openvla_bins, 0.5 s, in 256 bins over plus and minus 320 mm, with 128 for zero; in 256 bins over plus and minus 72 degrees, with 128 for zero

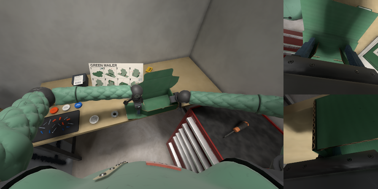R 254 38 934, -14 11 98, -96 21 -16, 9. L -36 107 882, 0 61 79, -26 -76 59, 84. Base. Head -2 52. Camera 792, 0 -61 -79

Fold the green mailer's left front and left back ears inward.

128 128 128 128 128 128 0 142 126 131 128 128 128 55 128 128 128 128 128
